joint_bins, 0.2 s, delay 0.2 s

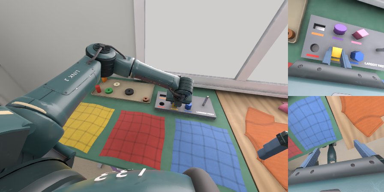R joints 106 69 -89 131 -76 98 -117, 328 -257 965, 0 0 -100, 0 -100 0, 110. L joints 95 15 -111 89 -116 69 93, 565 50 834, 49 9 -87, 19 -98 0, 25. Torso joints 318. Base. Head 24 41. Camera 106 34 1254, 69 31 -66, 41 -91 0

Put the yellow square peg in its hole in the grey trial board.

128 128 128 128 128 128 128 255 126 128 127 127 126 127 129 0 128 128 128 128 128 128
